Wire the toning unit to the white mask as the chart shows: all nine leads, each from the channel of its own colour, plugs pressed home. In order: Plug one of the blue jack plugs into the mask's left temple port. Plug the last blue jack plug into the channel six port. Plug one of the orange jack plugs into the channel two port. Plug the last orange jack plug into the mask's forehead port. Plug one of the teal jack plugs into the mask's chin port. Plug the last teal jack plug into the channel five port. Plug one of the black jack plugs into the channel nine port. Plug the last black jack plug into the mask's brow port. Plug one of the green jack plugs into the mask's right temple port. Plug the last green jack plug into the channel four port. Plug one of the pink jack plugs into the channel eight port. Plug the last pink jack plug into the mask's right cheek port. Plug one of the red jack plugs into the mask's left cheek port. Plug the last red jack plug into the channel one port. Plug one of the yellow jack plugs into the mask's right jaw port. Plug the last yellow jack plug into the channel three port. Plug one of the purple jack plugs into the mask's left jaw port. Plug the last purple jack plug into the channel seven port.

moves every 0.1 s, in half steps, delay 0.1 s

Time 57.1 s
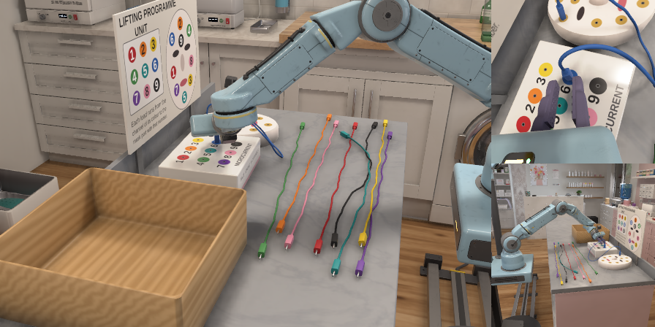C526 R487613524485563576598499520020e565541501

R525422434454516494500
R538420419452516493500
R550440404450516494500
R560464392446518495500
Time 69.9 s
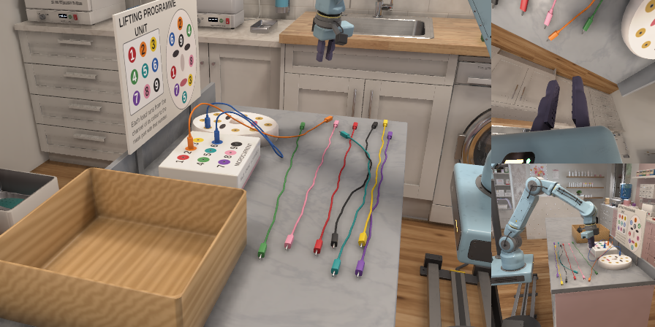C526 R553594595492598520408500461020e611508535

R521586530523562506500
R516588523523562502500
R510588520524562499500
R507582514525560497500
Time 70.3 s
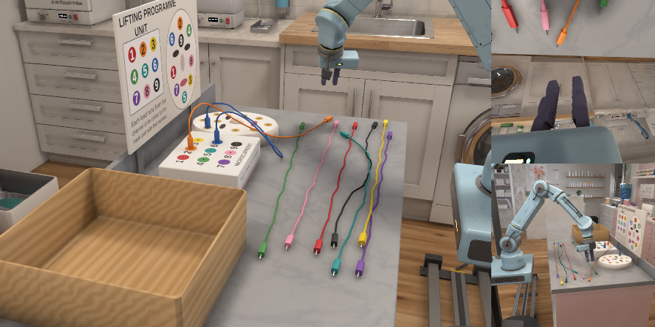C526 R557613600503593538400500508020e596515531

R504572509524560495500
R501556506522560491500
R500544504520556490500e420576473
R499532503514540493500
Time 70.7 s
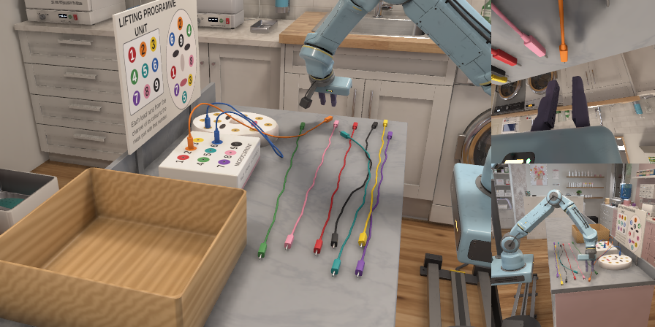C526 R558626602527584546413500550020e576531524

R501518502509526496500
R500510500
hold
R502500499500500500500
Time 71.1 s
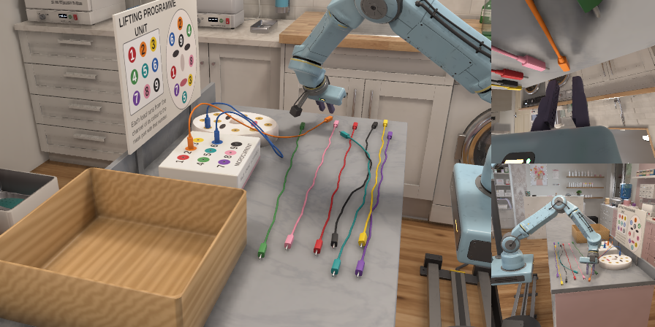C526 R558629602534582546420500560020e572536523

hold
R500500500
R503508501500502500500
R504518503500504500500
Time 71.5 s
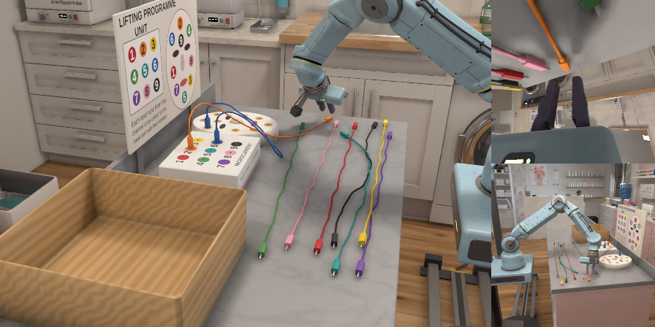C526 R558629602534582546420500560020e571536523

R504522503499504498500
R503522501499504498500
R502522499
R500518500
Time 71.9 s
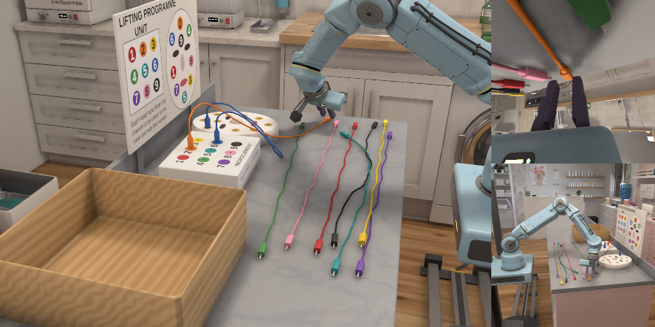C526 R559634602536582545422500563020e569540524

R500512500
R500508500
R502504499
R504502498500500500480
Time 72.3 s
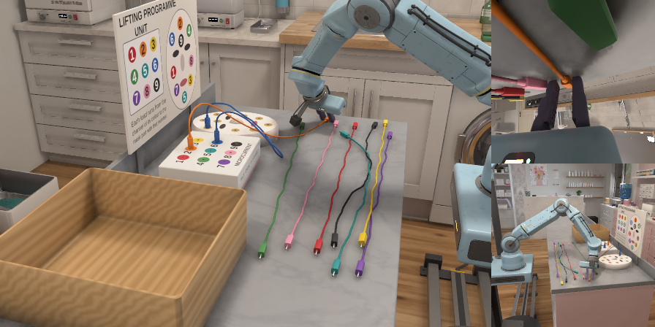C526 R559636602536582545422501563020e569541525

hold
hold
hold
R499498498
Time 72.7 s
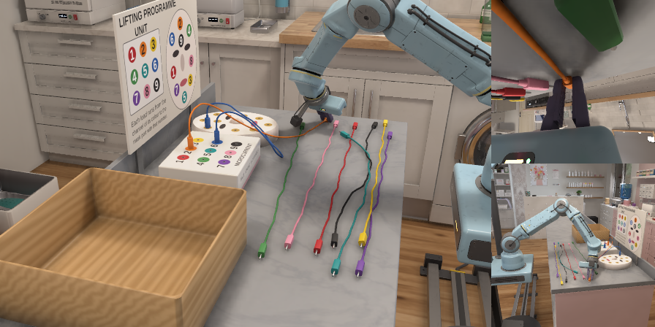C526 R560636602536582545422500563011e569541524

R496490497499502503500
R490478494496502504500
R479460490487506511500
R463444485481512516500
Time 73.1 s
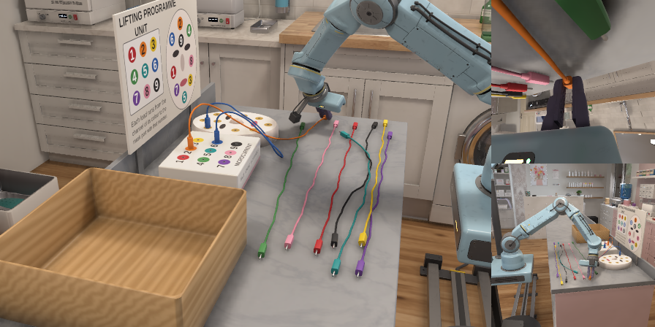C526 R557631601534585540424500564011e572537525

R447430484475514521500
R431424483473514527500
R425424484472516529500
R418424483470516530500
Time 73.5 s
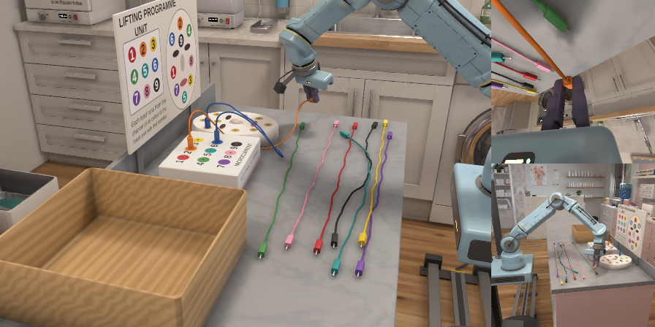C526 R543616597521596520432500573011e580529532

R413430483471514532500
R411434482472514534500
R408440481471514537500
R406448482472514538500
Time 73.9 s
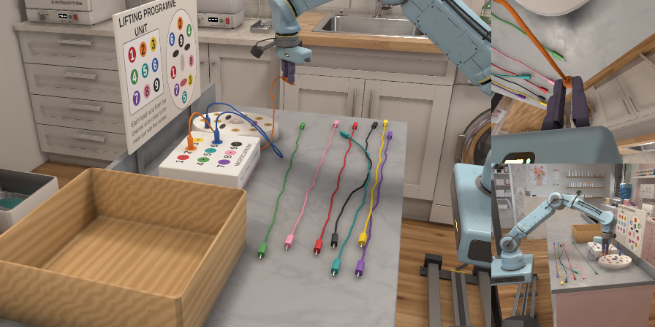C526 R524602593498600498440500580011e583530539

R400456483473514540500
R397466482473512540500
R395476481474512542500
R399484481477514543500
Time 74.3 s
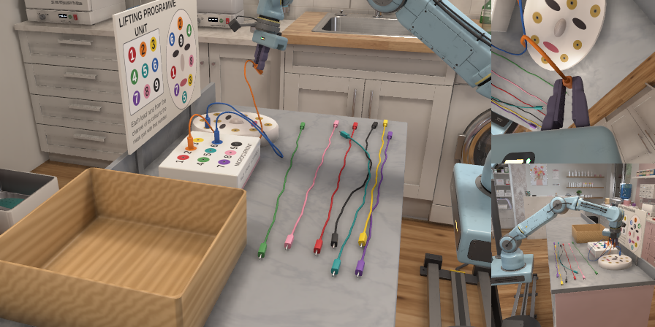C526 R502594589468593480448500586011e581537546

R408492481476512546500
R419500484477512547500
R439514490478512546500
R460524491479510544500
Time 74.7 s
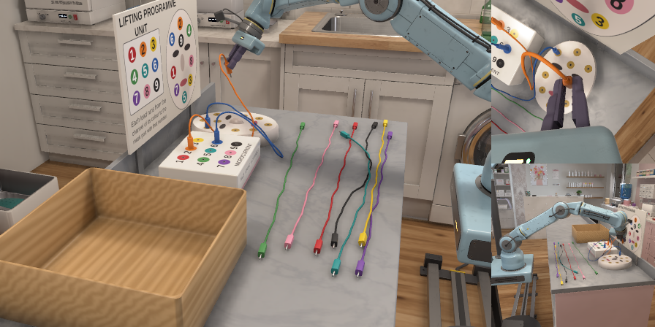C526 R485593585438573470456499590011e581541551

R478524495484508535500
R490520498490506521500
R497512499496504511500
hold
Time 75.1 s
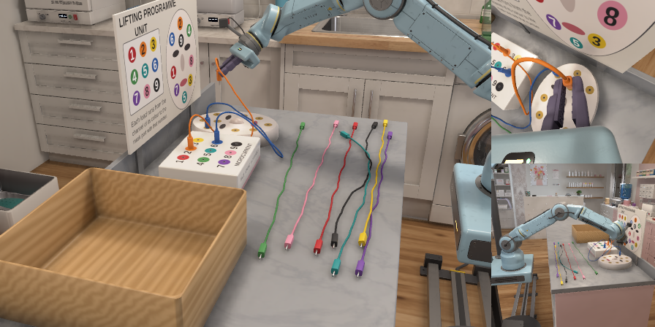C526 R482597585425558468461499592011e584542556

hold
hold
R480502492498500501500
R461502484
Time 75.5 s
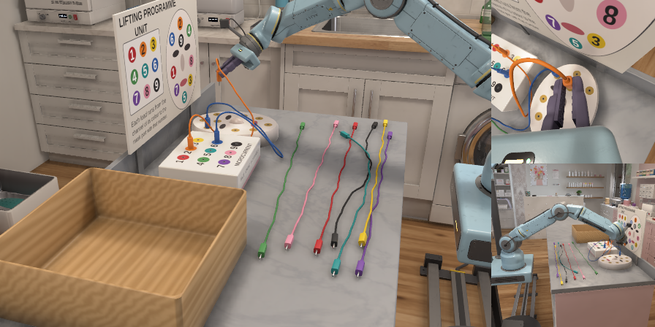C526 R481597584424557468461499592011e583542555

R449506478499500503500
R455510482
R469526486499500503500
R483544493
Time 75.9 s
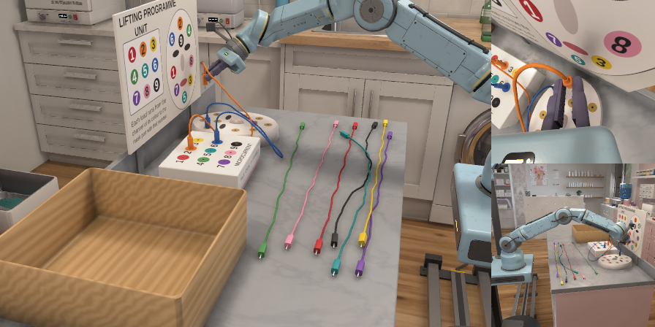C526 R472601580424556468461499592011e577550554

R493556499
R498566501
R501566502
R500558500
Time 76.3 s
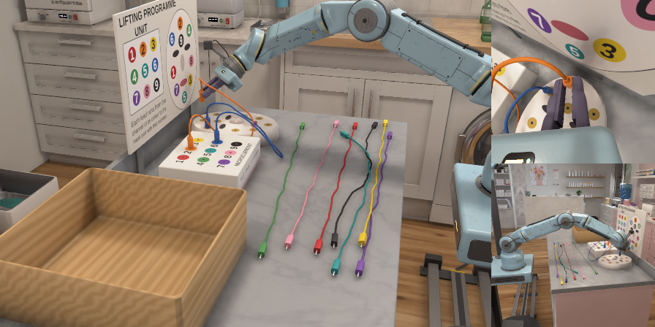C526 R471614580424556468461499592011e575556556

R500542500
R501528502
R501516502
R500512500
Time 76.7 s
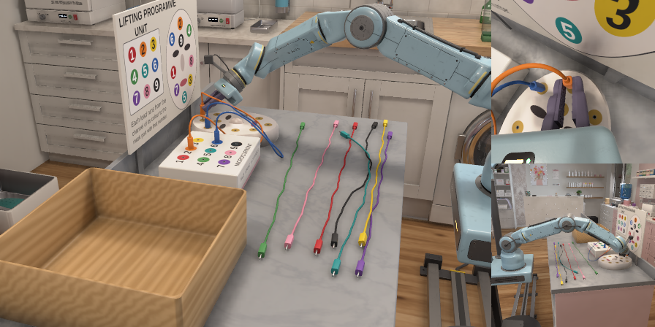C526 R471621580424556468461499592011e574560558

R500512500
R500516500
hold
R498508501500500500500
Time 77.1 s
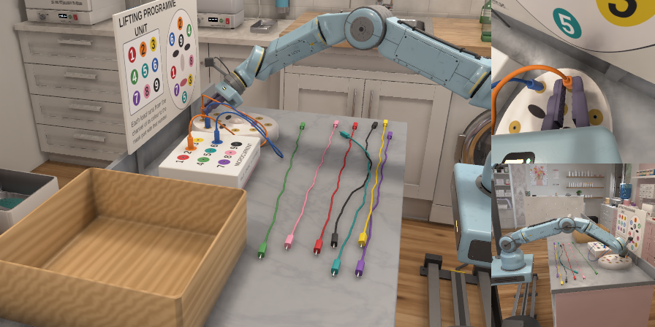C526 R471622580424556467461500592011e574561558

hold
hold
R497510499
R497516499
R498520501
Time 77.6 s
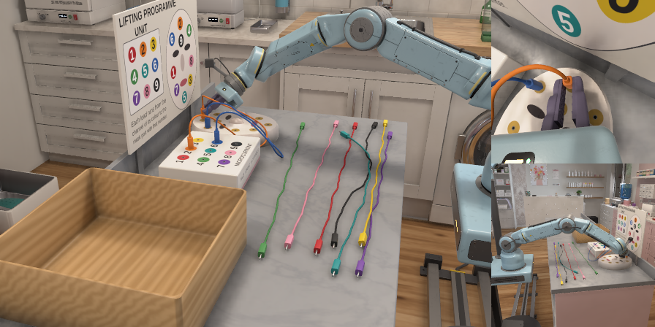C526 R471622580423555467460500592011e574561558

R498524501
R497530499
R497534499
hold
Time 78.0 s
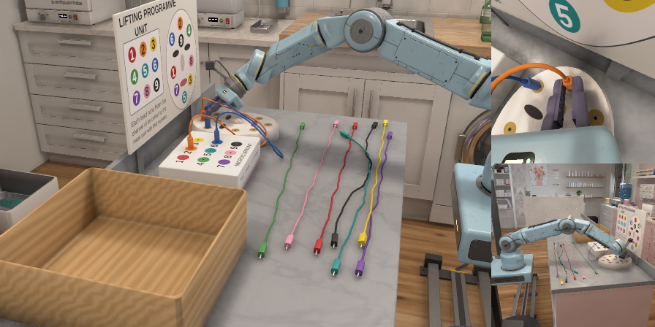C526 R471624580423554467461500592011e574562559

hold
hold
R500514500
R500502500
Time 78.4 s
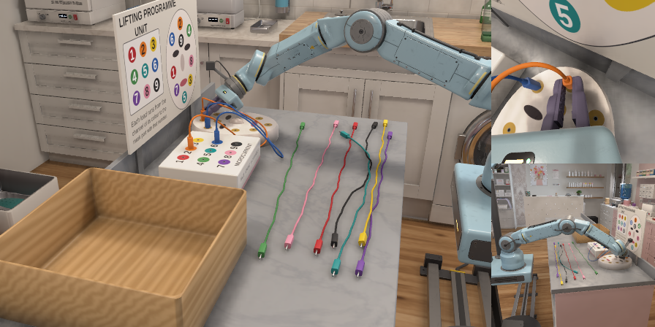C526 R471624580423554467461500592011e574562559

R500498500
hold
hold
hold
R501500502500500500510
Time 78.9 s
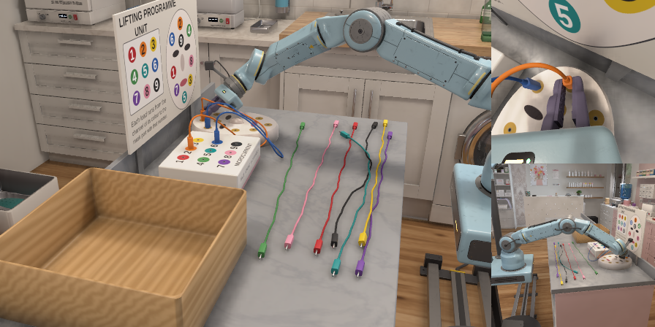C526 R471624580423555467461500592011e574562558

R501502502500500500509
R499502503
R499500503
R504496504
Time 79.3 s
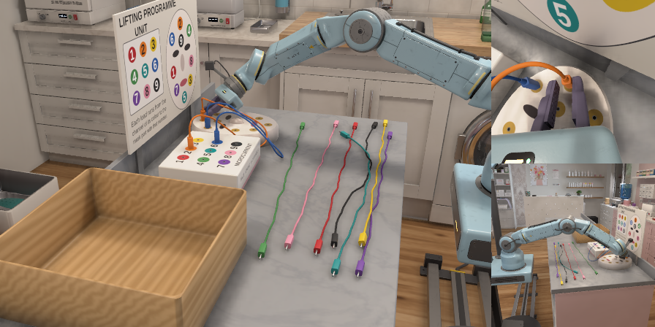C526 R471624580423555467461500592020e574562559

R512490507
R518484509501498497500
R521478507504492494500
R529462510511480481500
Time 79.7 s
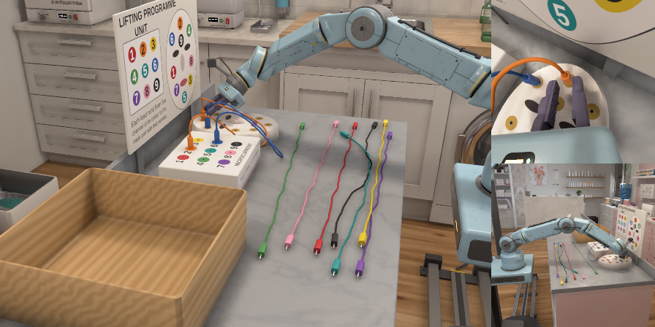C526 R474621582425557467459500591020e576559559

R542442513516468470500
R553426507523464464500
R560418504526462463500
R578422495529458463500
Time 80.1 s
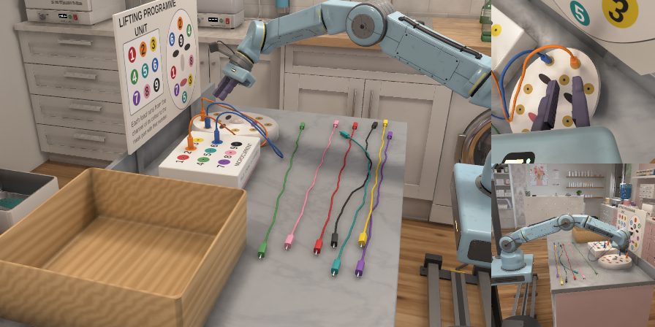C526 R483608584448576461439499579020e575555556

R597444488532456466500
R612460483536456469500
R613476480538458472500
R611490481539458474500
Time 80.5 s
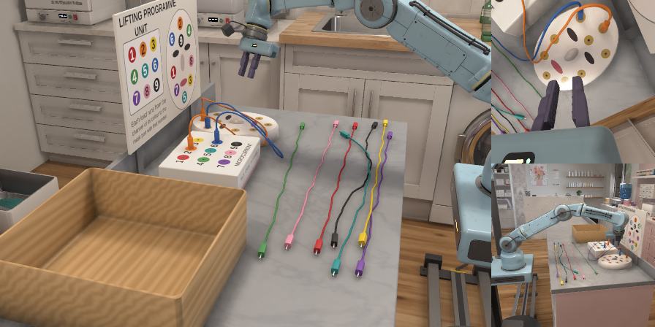C526 R505597582479593471417499556020e581536545

R611496481539460479500
R611502481540460482500e558410431
R609508482541462484500e561420434
R607512483540462487500
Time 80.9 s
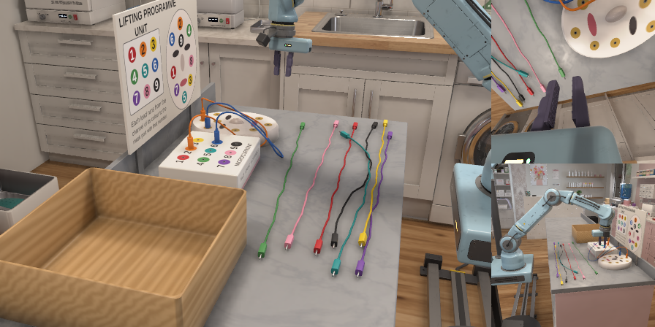C526 R528596578497600496404499528020e593517531

R601520483540462491500
R597528483540462496500
R590536484538464497500
R574542488535470498500
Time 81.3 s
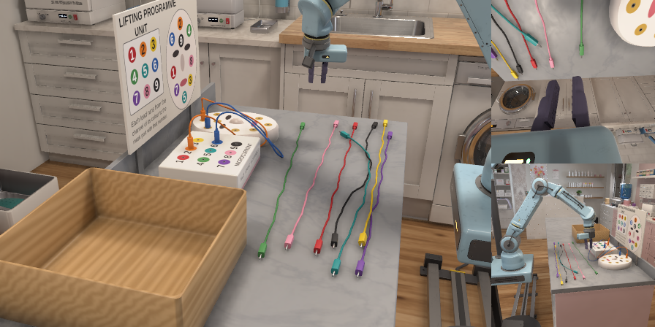C526 R550601574499597525400499500020e605506518

R558546491531474500500
R551548490529474504500
R542550490524478504500
R531552491520482504500
